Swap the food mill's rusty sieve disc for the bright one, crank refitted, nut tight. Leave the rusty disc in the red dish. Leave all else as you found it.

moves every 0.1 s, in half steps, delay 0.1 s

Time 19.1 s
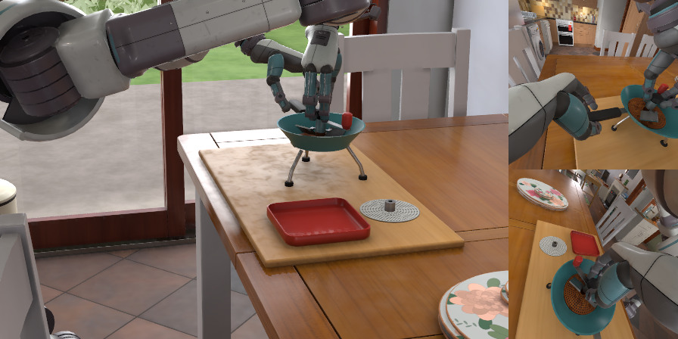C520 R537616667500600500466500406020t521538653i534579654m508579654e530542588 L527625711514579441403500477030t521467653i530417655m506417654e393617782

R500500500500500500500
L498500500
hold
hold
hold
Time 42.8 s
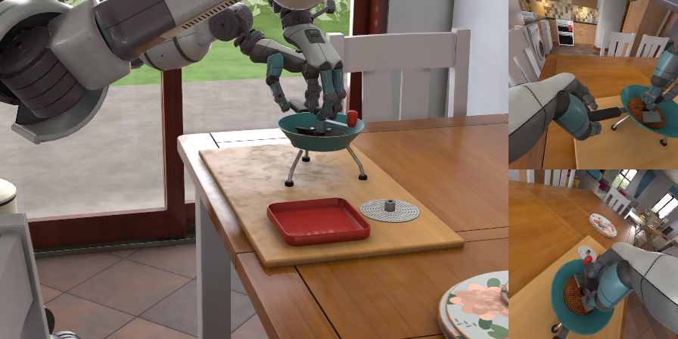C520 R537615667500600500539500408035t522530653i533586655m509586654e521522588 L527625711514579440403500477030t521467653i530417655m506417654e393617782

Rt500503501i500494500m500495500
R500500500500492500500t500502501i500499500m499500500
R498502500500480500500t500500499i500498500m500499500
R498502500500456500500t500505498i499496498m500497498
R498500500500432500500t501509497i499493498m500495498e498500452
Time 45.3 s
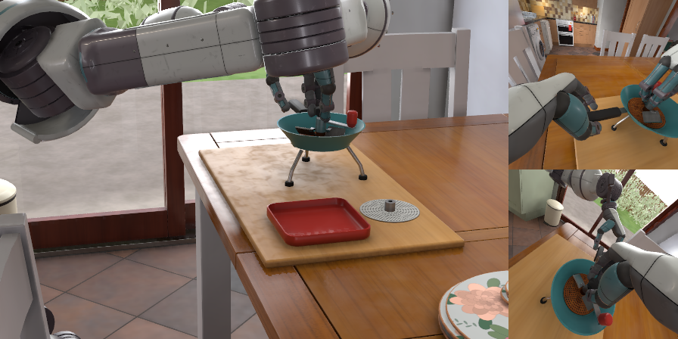C520 R537616666501600500469500595022t521537653i534579655m509581654e517550535 L527625711514579441403500477030t521467653i530417655m506417654e393617782

R500502500498396502500
R502502500498386502500e544504610
R502502502496380502500
R502502502496378502500
R500500504496378500500e523476627
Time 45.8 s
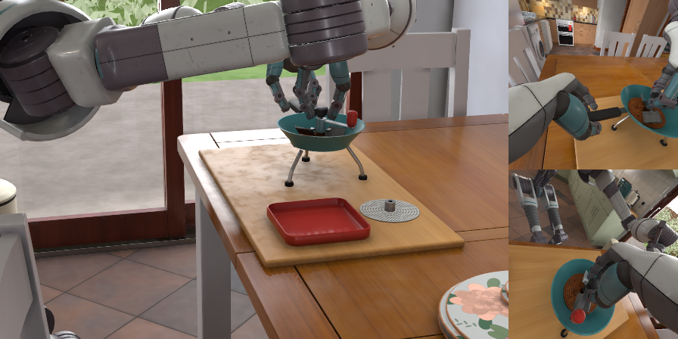C520 R537616666501600502406500534022t521537653i534579655m509580654e527551557 L527625711514579441403500477030t521467653i530417655m506417654e393617782

R500500504496376500500
R500498502494376497500
R500500502494376497500
R500500504496378498500
R498498504496396498500
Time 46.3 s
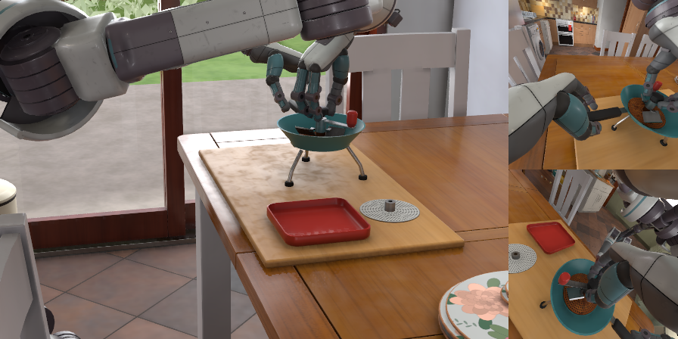C520 R537616667499600502426501433022t522537653i534579655m509580654e531546582 L527625711514579440403500478030t521467653i530417655m506417654e393617782

R498498502496438498500e494478522
hold
hold
hold
Rt500506499i499496499m500498500
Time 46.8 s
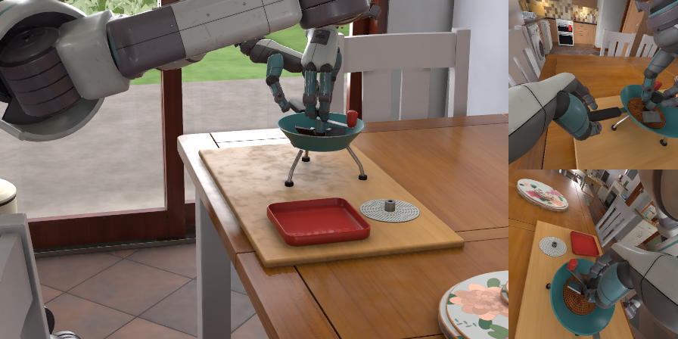C520 R537616667499600500466500406022t522537653i534579655m509579654e530543587 L527625711514579440403500477030t521467653i530417655m506417654e393617782

Rt500501500i500499500m500499500
Rt500499500i500501500m500501500
R500500500500502500500
Rt500499500i500501500
R500500500500504500500t500499500m500501500
R500498500500508500500t500496500i500504500m500504500
R502498500500518500500t500495500i499506500m500506500
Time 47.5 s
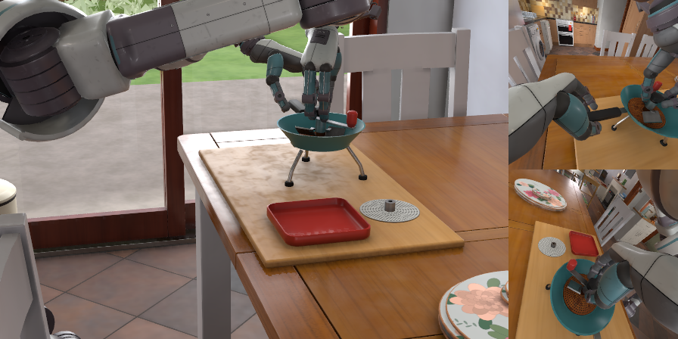C520 R537615667500600500464500407027t522535653i534582655m509582654e530543588 L527625711514579440403500477030t521467653i530417655m506417654e393617782

R502496500500538500500t499496500m500504500
R502496498500560500500i500502499
R502498498500588500500i500499499
R502500496502608500500i500499500e501516444
R503502494502618500500
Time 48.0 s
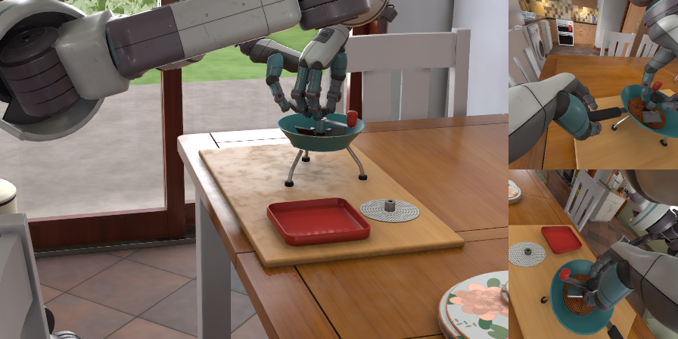C520 R537615667500600499423500436036t521530653i533586654m509586654e530543585 L527625711514579440403500477030t521467653i530417655m506417654e393617782

R501502494502620500500
R500500496502620500500
R498500496504620502500
R498500496504622502500
R497500494504620500500
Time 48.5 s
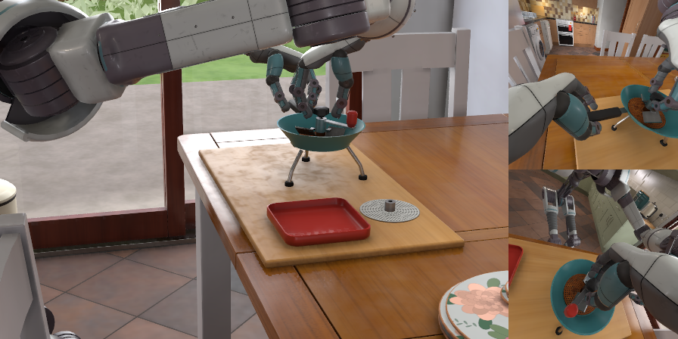C520 R537615666501600499406501535036t521530653i533586655m509586654e527546562 L527625711514579440403500477030t521467653i530417655m506417654e393617782

R496500496504612500500
R496500498504602500500
R496500500504592498500
R498498502504582498500
R498498502504574498500e470486455
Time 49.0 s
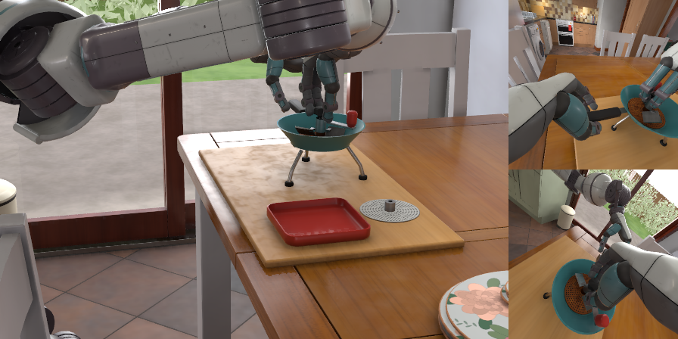C520 R536615666500600499471501596036t521530653i533586655m509586654e517545538 L527625711514579440403500477030t521467653i530417655m506417654e393617782

R498500500502570498500
R496500500502566498500
R498498502502564498500
R498500502500564498500e484458503
R498500502500564498500
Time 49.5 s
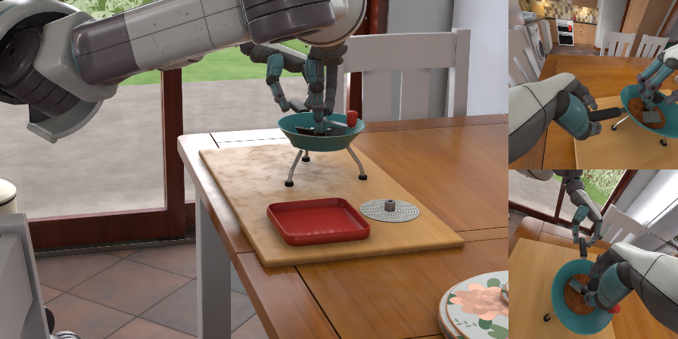C520 R536615666499600500530500596036t521530653i533586655m509586654e511538531 L527625711514579440403500478030t521467653i530417655m506417654e393617782

R498500502500564498500e501484514
R500498502500566498500e517514518
R500500500500568498500e528532523
R500500502498576498500e537528541
R500500502498588498500e534492569
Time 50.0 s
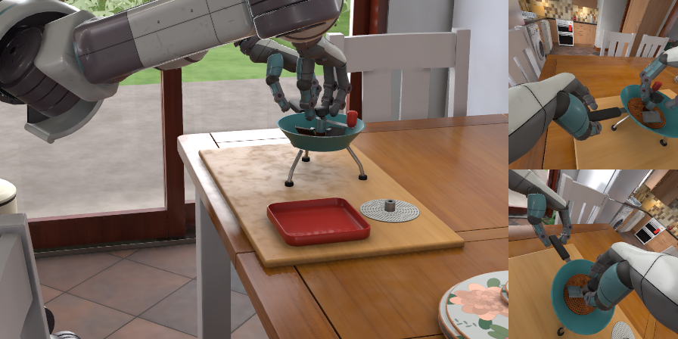C520 R536615666499600501577501563036t521530653i533586655m509586654e512537534 L527625711514579441403500477030t521467653i530417655m506417654e393617782

R500500504498598498500
R499496506498606498500e523432627
R497498506498598498500
R498500504496562498500
R500500500496524498500
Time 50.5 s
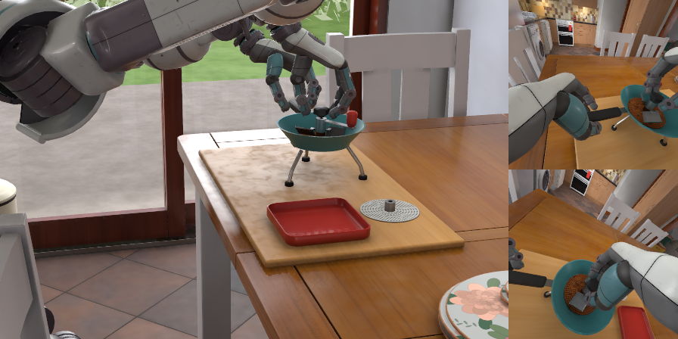C520 R536615667499600502599501485036t521530653i533586655m509586654e519529557 L527625712514579440403500477030t521467653i530417655m506417654e393617782

hold
hold
hold
hold
hold
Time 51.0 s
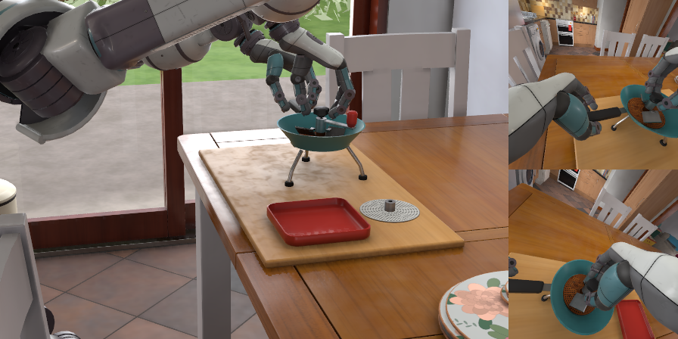C520 R536615667500600500598500481036t521530653i533586655m509586654e520526562 L527625711514579440403500477030t521467653i530417655m506417654e393617782

hold
R498500500i500499500
Rt500504500i500495500m500496500
Rt500505500i500495500m500495500
R500500500500498500500i500494500m500495500
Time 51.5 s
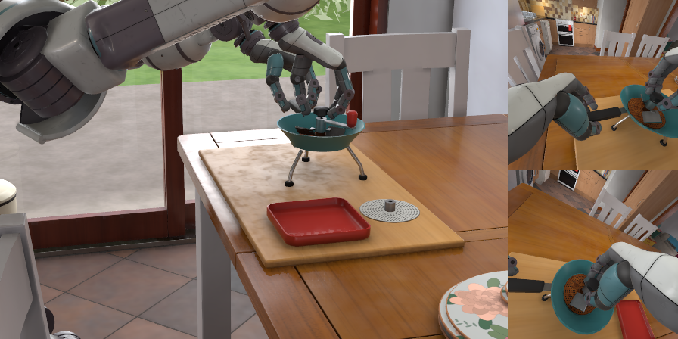C520 R536615667500600500598500481031t521532653i533583655m509584654e520526563 L527625711514579440403500477030t521467653i530417655m506417654e393617782

R500500500500490500500t500504500i500499500m500499500
R500500500500480500500t500504500m500501500
R500500500500456500500t500501500i500498499m500499500
R500500498500434500500t500504499i500494499m500496499e491544417
R500502496500416500500t501513496i499490498m500491497
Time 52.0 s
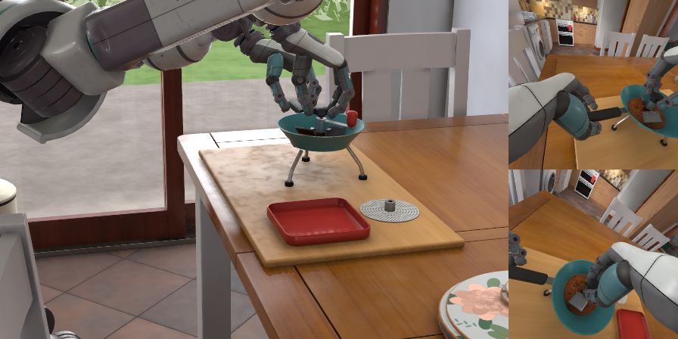C520 R536615667500600499600500503025t522537653i534581655m509583655e519528558 L527625712514579440403500477030t521467653i530417655m506417654e393617782

R500502496502408502500t502521493i498488497m500488496e477554394
R500502496502408502500
R500502496502416500500t500521493m499488496
R500502496502422500500i499489497
R500502498502424502500
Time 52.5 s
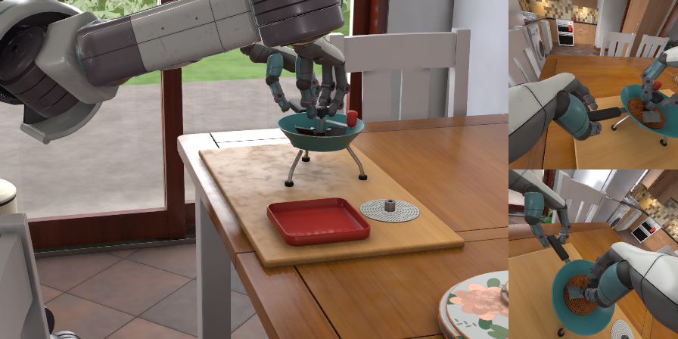C520 R535615667501600499571500571020t523539652i533578654m509581654e514540535 L527625711514579440403500477030t521467653i530417655m506417654e393617782

R502502498502426502500e494538471
R502502498502430502500
R502504498500432502500
R502504500500430502500e514530505
R502504500500428502500
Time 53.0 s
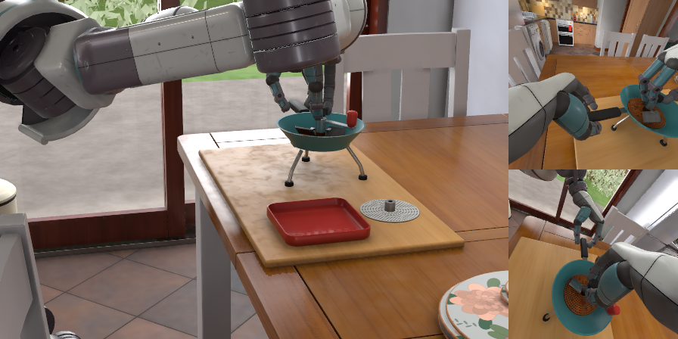C520 R536615666501600500516500599019t523539653i534577654m508581654e513548529 L527625711514579440403500477030t521467653i530417655m506417654e393617782

R502504498500428504500
R502504500498424502500
R502504500498418502500
R504502502498410502500e538506572
R504502502498400502500
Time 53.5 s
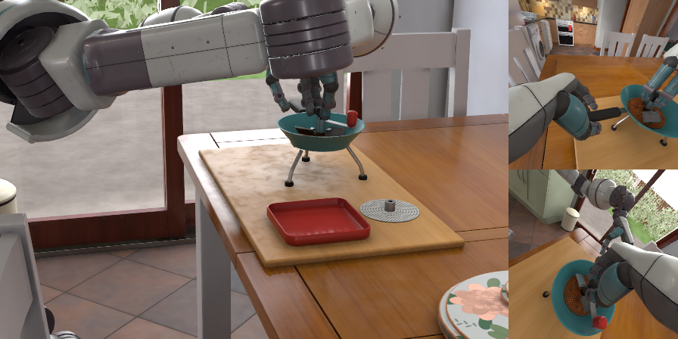C520 R536615666501600500451500587019t523538653i534576654m508580654e519552537 L527625711514579441403500477030t521467653i530417655m506417654e393617782

R504502504498388502500
R504502504498382502500
R501502506496380502500
R501502508496380500500e529496625
R499500508496378500500
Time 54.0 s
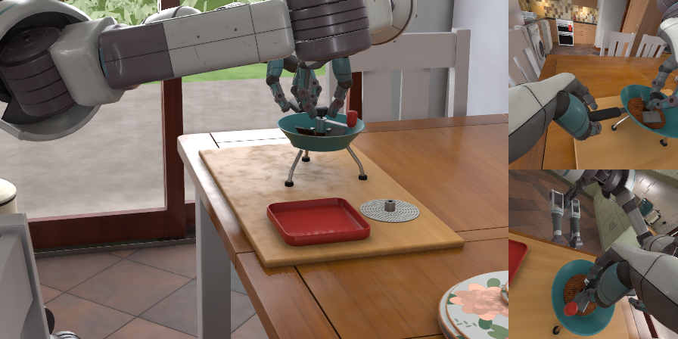C520 R537615666500600502400500507019t523538653i534576654m508580654e528551562 L527625711514579441403500477030t521467653i530417655m506417654e393617782

R499500508496378500500t498521493i498491497m500490496
R497500508496380498500
R495500508496380498500e496462572
R493498505496386498500e489450553
R495496506496422498500
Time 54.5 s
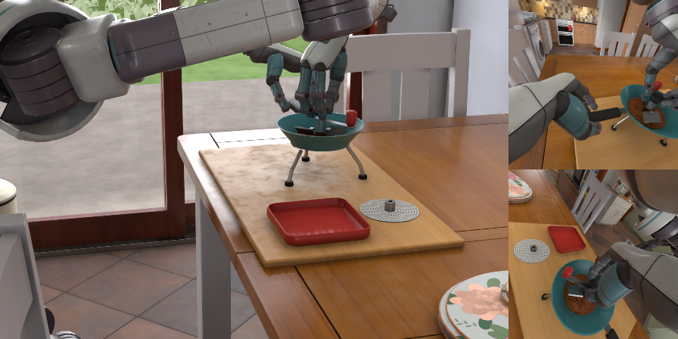C520 R537615667499600501444501417020t522538652i534576654m509581654e531548584 L527625711513579440403500478030t521467653i530417655m506417654e393617782

R498496504498466498500
R500496500e496486504
R500490500t502520494m500487495
R498486502
R498484502t502518495i498493498m500488496
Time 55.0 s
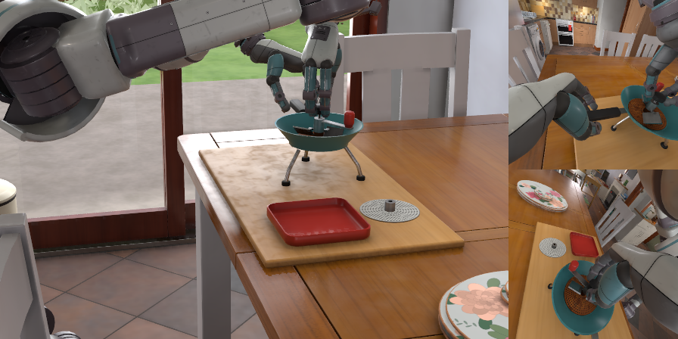C520 R537613667500600501466500406020t520539652i534576654m509582655e530541587 L527625711514579440403500478030t521467653i530417655m506417654e393617782

R500490502t502516495i498494498m499489496
Rt502514496i499495498m499490496
hold
hold
hold
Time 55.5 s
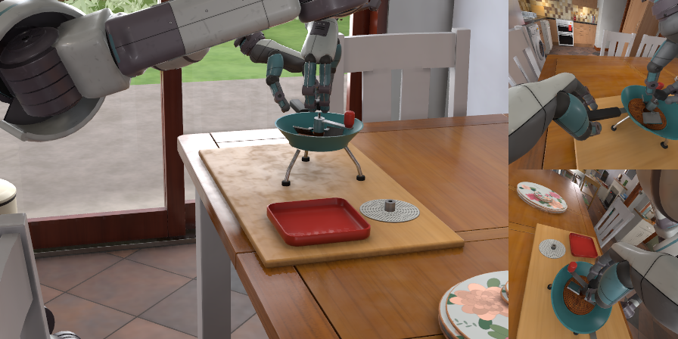C520 R537611668500600500465500406020t521538653i534577654m509581654e529540588 L527625711514579440403500477030t521467653i530417655m506417654e393617782

hold
R500500498e498494500
Re498494500
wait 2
R507482495e494484497
R515468487500504500500e487464491
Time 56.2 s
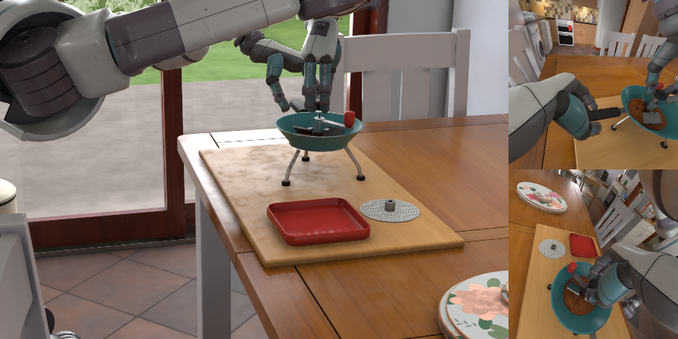C520 R537611667500600500465500406020t521538653i534577654m509581654e529540587 L527625711514579440403500477030t521467653i530417655m506417654e393617782

R533468471500510500500t501515496e486464479
R552482452500516500500t501514496m500491497e491482465
R572496436500526500500e496498455
R583500429500532500500e496500453
R585506427500536500500e498506458
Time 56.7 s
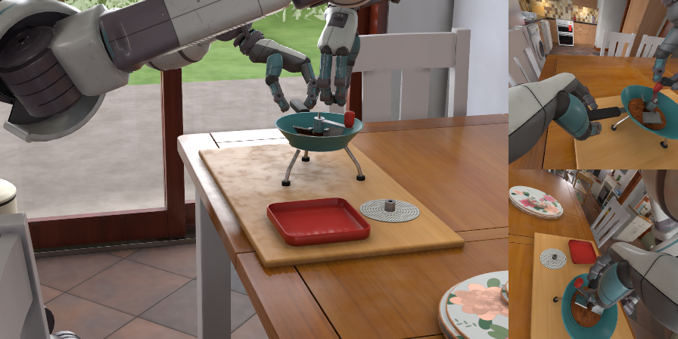C520 R547606658500600500455500411020t521538653i534576654m509581654e527534581 L527625711514579440403500477030t521467653i530417655m506417654e393617782

R579514429498538498500t502517495i498494498m500490496e501514464
R563546443498538498500t502519494i498492498m500489496e506528472
R546578460500536500500t502521493m500487495
R526602478500534500500i499491497
R513610489500530498500
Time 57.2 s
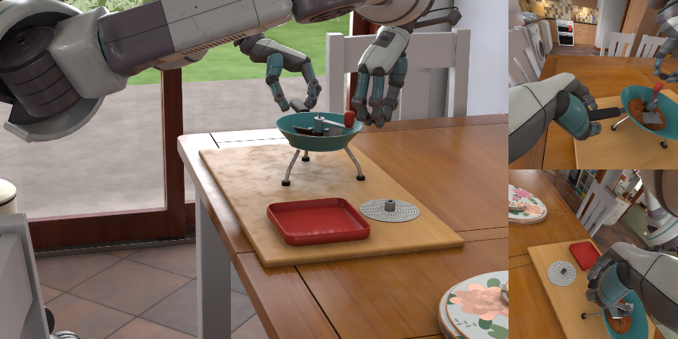C520 R564614643499600500429500430020t521538652i533577654m509581654e527539573 L527625711514579441403500477030t521467653i530417655m506417654e393617782

R504606498500520498500
R500596500
R500580500500502500500
R500564500
R500546500
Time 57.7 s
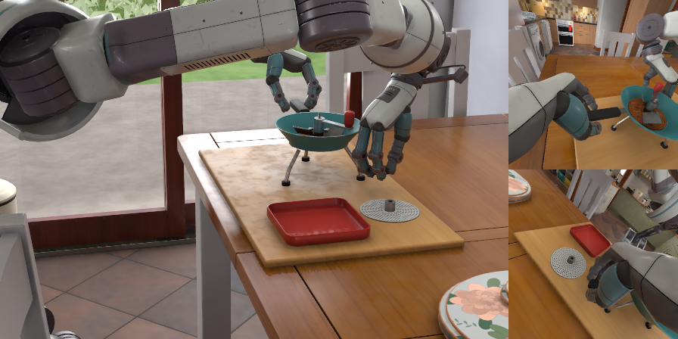C520 R566640641500600500419500441020t521538652i534576654m510581654e531550574 L527625711514579441403500477030t521467653i530417655m506417654e393617782

R500530500t502515496i498495499m499490497
R498514500t502514496m499491497
Rt501515496i499493498
Rt501517495i499491498m499490497
Rt501520494i499491497m500489496
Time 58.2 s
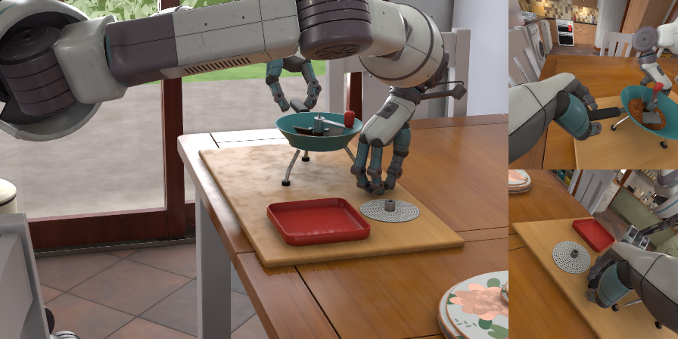C520 R566646641500600500419500441020t522538653i533576654m509581654e532553575 L527625711514579440403500477030t521467653i530417655m506417654e393617782

Rt501516495i499493497m500491497
Rt500505499i499498499m500497499
R502504500t500499500i500501500m500501500
hold
Rt500499500i500501500m500501500
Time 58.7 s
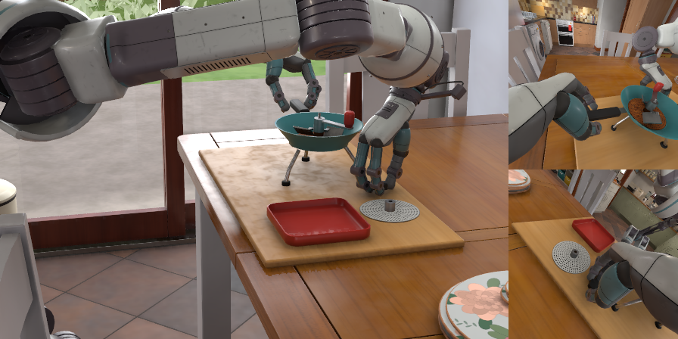C520 R566646642500600500419500441022t522537653i534577654m509582654e532553574 L527625711514579440403500477030t521467653i530417655m506417654e393617782

Rt500499500m500501500
Rt500496500i500503500m500503500
Rt500491500i499510500m500508500
Rt500490500i499512500m500509500
Rt499490501i499511500
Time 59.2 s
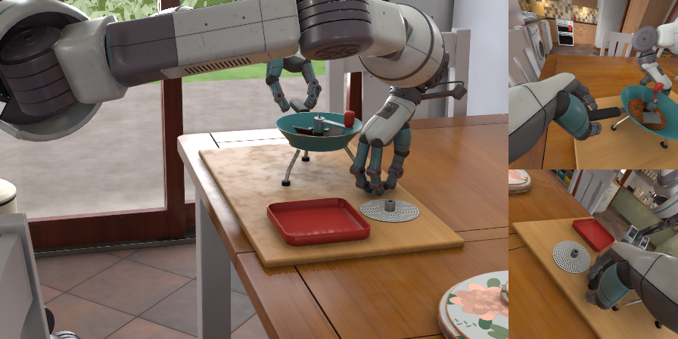C520 R566646642500600500419500441028t522534652i534581654m509586654e532553575 L527625711514579440403500477030t521467653i530417655m506417654e393617782

R500500498t499493501i500508501m501505501
R500486498t499497501i500504501m500502501
R500466500t500503500m500499500
R500436502t501514498i500495499m500494498
R498410500t502522495i500490498m500490497
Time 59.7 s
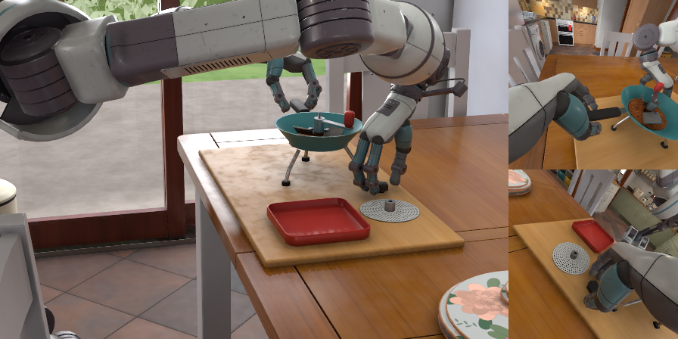C520 R566644641500600500419500441046t521526653i533593655m509592655e531552574 L527625711514579440403500477030t521467653i530417655m506417654e393617782

R498392500500502500500t500497500i501498500m500499500
R498386500t499490502i501500501m500501502
R493386505500502500500
R483392515500502500500
R456422538
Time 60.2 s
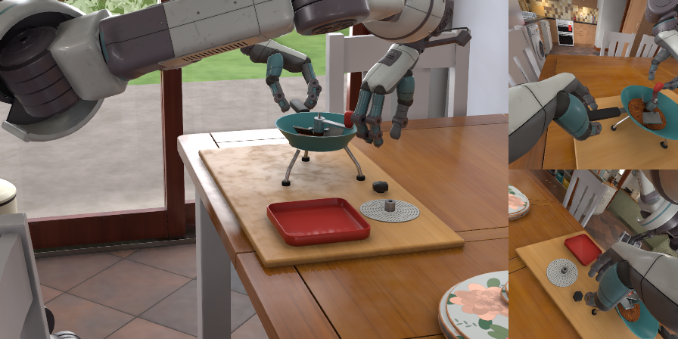C520 R565617642500600500418500442037t521530653i534588655m509588655e528541571 L527625711514579440403500478030t521467653i530417655m506417654e393617782

R430456560498504502500
R415484575
R413498577500504500500
R411504576
R413514571502502502500
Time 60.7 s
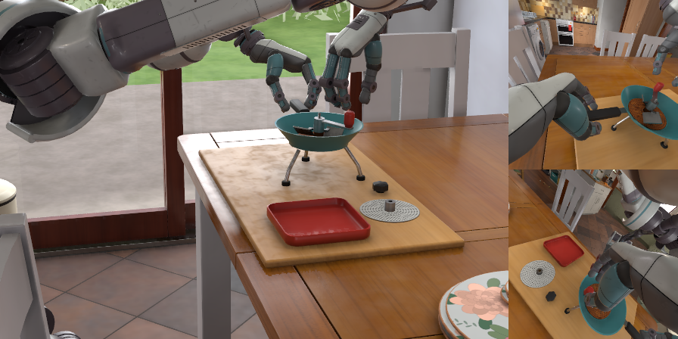C520 R549606656501600499417500444038t521529653i534587655m509588655e526534577 L527625711514579440403500477030t521467653i530417655m506417654e393617782

R439542551
R469570527
R491574509
R498554502
R500528498
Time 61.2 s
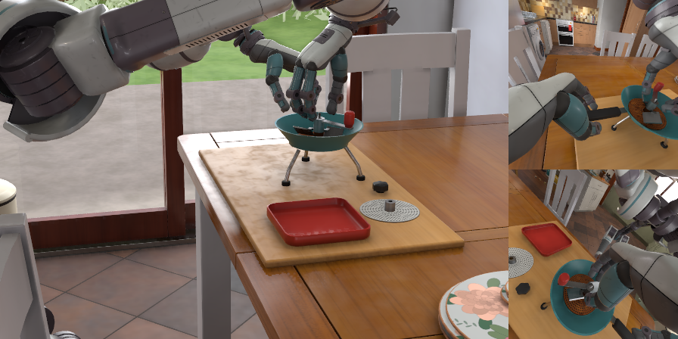C520 R536617667500600500416500445038t521529653i534587655m509588655e527536584 L527625711514579440403500477030t521467653i530417655m506417654e393617782

hold
hold
hold
Rt500502500i500498500m500498500
Rt500506500i500495500m500494500
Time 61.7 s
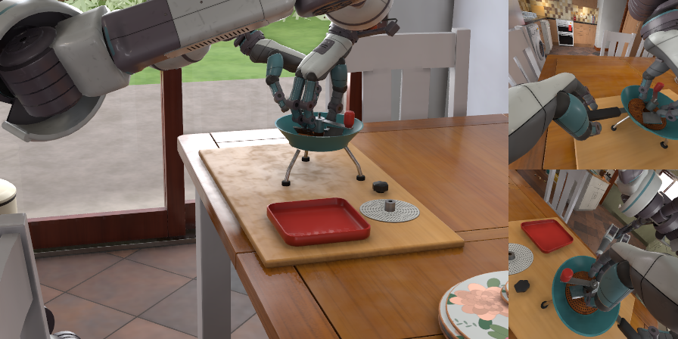C520 R536620667500600500416500445038t521529653i534587655m509588655e528537584 L527625711514579440403500477030t521467653i530417655m506417654e393617782

R500498502t500509500i500492500m500491500
Rt500510500i500490500m500490500
Rt500510500i500489500
Rt500503500i500495500m500494500
Ri499499500m500495500
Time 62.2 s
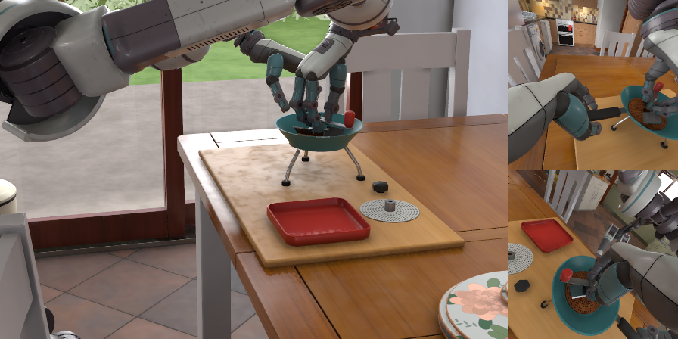C520 R536620667500600500416500445014t521541653i534575655m509576655e528537584 L527625711514579440403500477030t521467653i530417655m506417654e393617782

Rt501507497i499496498m500496498
Rt502515495i498492497m499495496
Rt502516495m499495496
R500498500i499492498m500495498
R498484500
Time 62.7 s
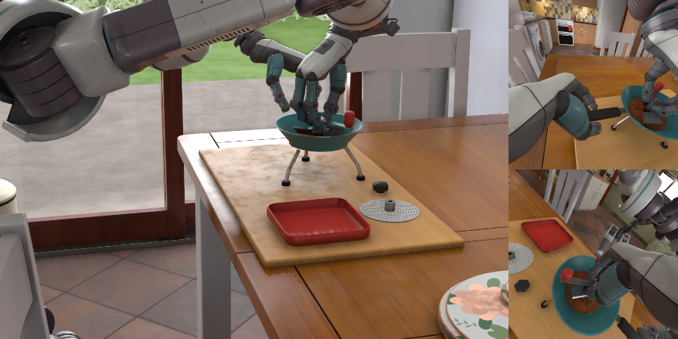C520 R536620667500600500416500445010t521543652i534574654m508573653e528537584 L527625711514579440403500477030t521467653i530417655m506417654e393617782

R498468500
R500446500
R500432498i498491497m499494498
R498426500t501513496m499495498
R498436500t502515495i498490496m500494497
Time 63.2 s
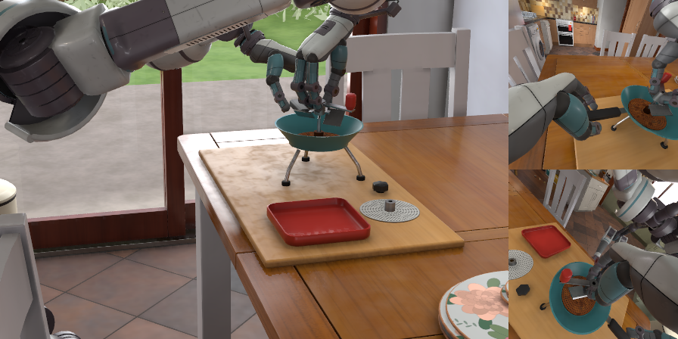C520 R536609667500600500416500445010t521543652i534574655m509573654e527534583 L527625711514579440403500478030t521467653i530417655m506417654e393617782

R500460500t502518494i497489496m500493497
Rt503520493i497488496m500492497
hold
hold
R481500508500502500500
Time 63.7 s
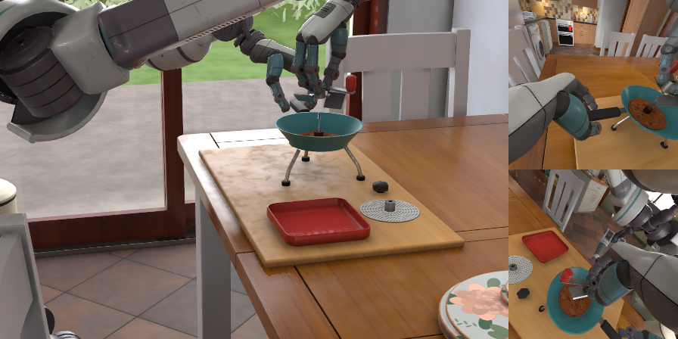C520 R536602667500600500416500445009t521544652i534574655m509573654e525530582 L527625711514579440403500477030t521467653i530417655m506417654e393617782

R458498516500504500500
R436498524500508500500
R421498531500510500500
R404500536500514500500e499496512
R396500539500518500500e507516509
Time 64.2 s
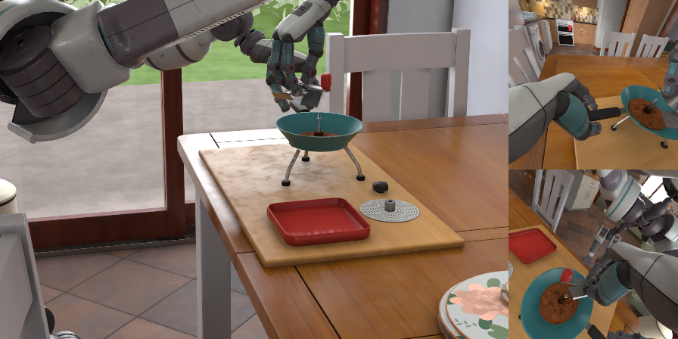C520 R523602672500600500413500450009t521544652i534574655m509573654e524528584 L527625711514579440403500478030t521467653i530417655m506417654e393617782

R392500541500520502500e515534507
R394506539500522502500e519544512
R404530536502520502500e521550514
R423558529502518502500e523560514
R454588518502516502500e525574508
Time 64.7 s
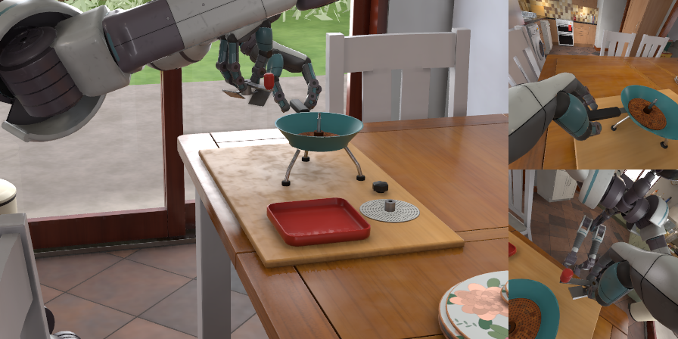C520 R497606682501600499406501466009t521544652i534574655m509573654e527535587 L527625711514579440403500478030t521467653i530417655m506417654e393617782

R481606506502512504500e522570504
R498612500e518562502
R502604498502502502500
R500588500
R500570500
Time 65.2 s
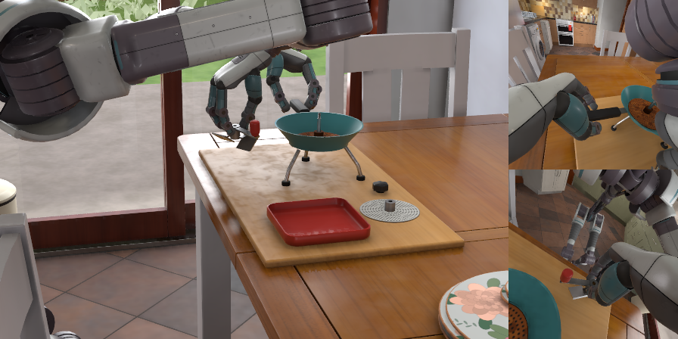C520 R493631684500600500404500472009t521544652i534574655m509573654e532551590 L527625711514579441403500477030t521467653i530417655m506417654e393617782

R500550500
R500532500
R500514500
hold
hold
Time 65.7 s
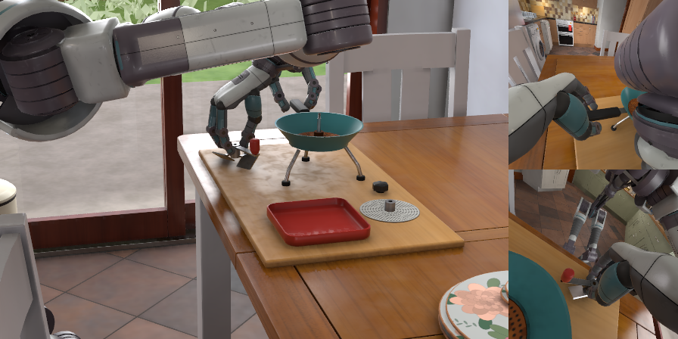C520 R493640684500600500404500472009t521543652i534573655m509572654e533555591 L527625711514579440403500477030t521467653i530417655m506417654e393617782

hold
Rt501510497i499494498m500496498
Rt500501500i500499500m500499500
Rt500499500i500501500m500501500
hold
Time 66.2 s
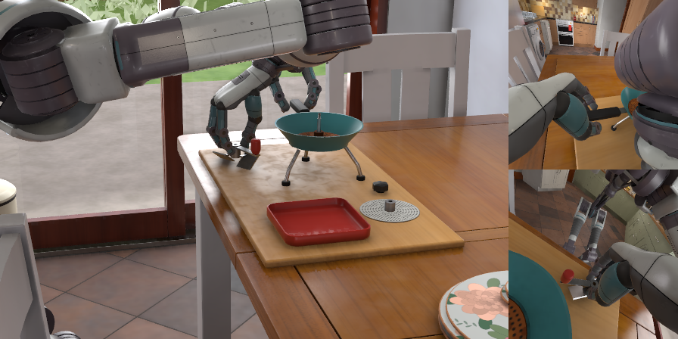C520 R493640684500600500404500472011t521542653i534574655m509572654e533555591 L527625711514579440403500477030t521467653i530417655m506417654e393617782

Ri500501500m500502500
Rt500499500i500502500
Rt500495500i500506500m500506500
R498502500t501489501i499510500m500511500
R500490500t501486501
R500472500t501488501
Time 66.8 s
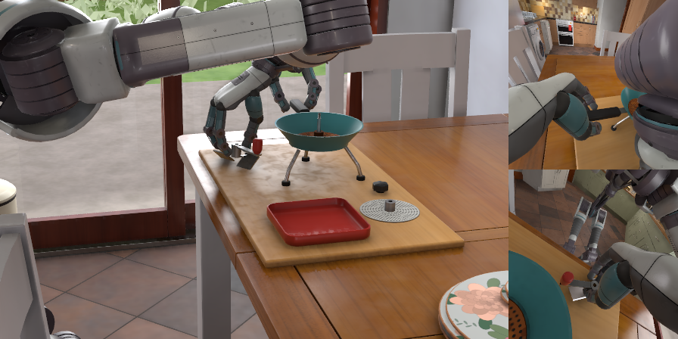C520 R493640684500600500404500472028t521534653i534583655m509583654e533555591 L527625711514579440403500477030t521467653i530417655m506417654e393617782

R500446500t500497501i500501500
R498428498t500502500
R500408500t500504500
R504400498
R529406491
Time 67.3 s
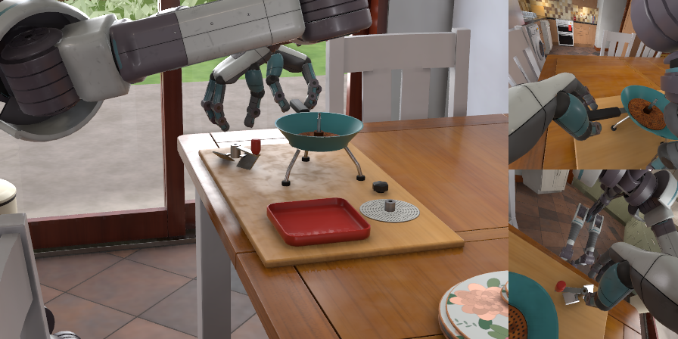C520 R493623684500600500404500472035t521530653i533585655m509586654e532549589 L527625711514579440403500478030t521467653i530417655m506417654e393617782

R556422479
R583450467
R598474462e500508460
R604492459e501516462
R606500459e501514468
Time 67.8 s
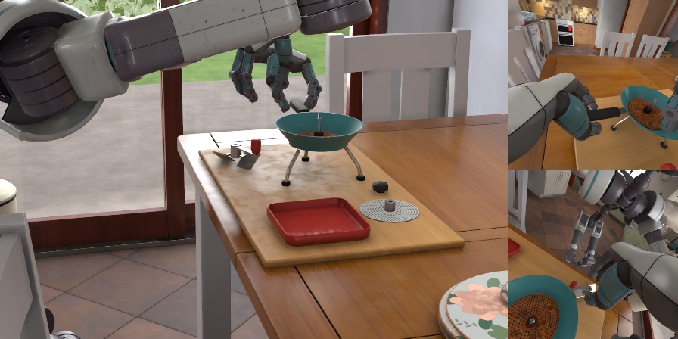C520 R510609677499600501404500472034t521531653i533585655m509586654e530544581 L527625711514579440403500477030t521467653i530417655m506417654e393617782

R606502459e500512474
R602508461e502514482
R581534469e505522490
R558562479e506526497
R529576489498500498500e508530503
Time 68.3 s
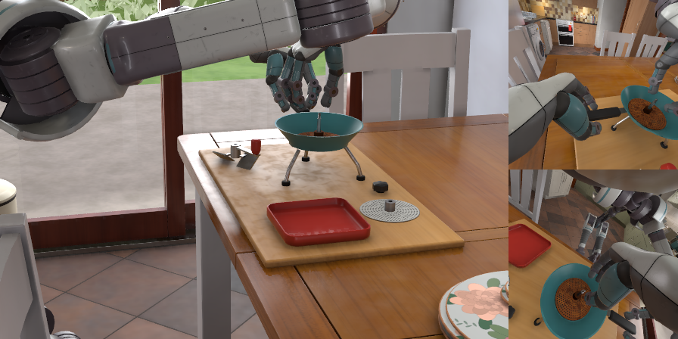C520 R534612668499600501404499472034t521531653i533585655m509586654e530548574 L527625711514579441403500477030t521467653i530417655m506417654e393617782

R510574495e508530505
R500560500
R500542500
R500520500
hold
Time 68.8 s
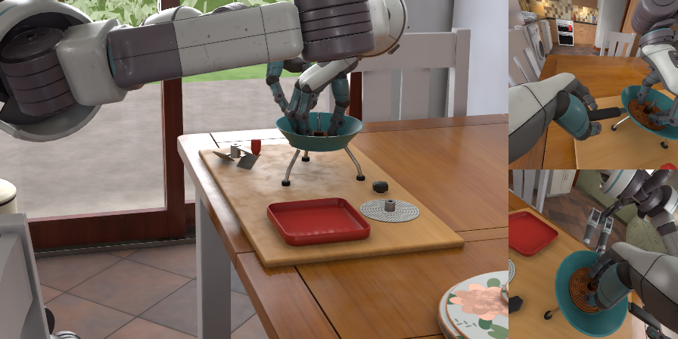C520 R536627667500600500404500473034t521531653i533585655m509586654e532555575 L527625711514579440403500477030t521467653i530417655m506417654e393617782

R500508500
hold
Rt500502500i500498500m500499500
Rt500505500i500494500m500496500
Rt500509500i500491500m500492500
Rt500511500i500488500m500490501
Rt500511500i500494500m500490501
